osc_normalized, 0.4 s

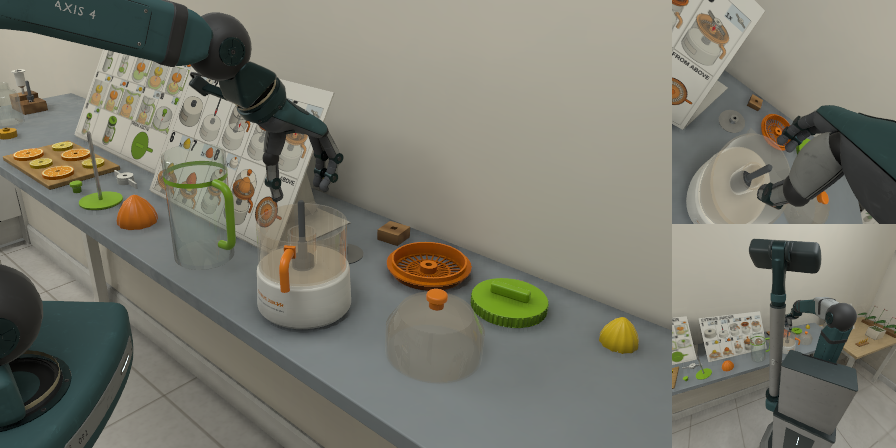R 377 269 1049, 0 0 -100, 79 62 0, 57, tips 15 11 124, 24 83 125, 7 83 125. Base. Camera 478 -564 1398, -5 90 -44, 100 6 -1

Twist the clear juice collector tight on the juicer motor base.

[0.016, -0.067, 0.044, 0.002, 0.002, -0.040, 0.30, -0.002, 0.078, 0.000, 0.000, -0.078, 0.001, 0.000, -0.076, 0.000, 0.000, 0.000, 0.000]
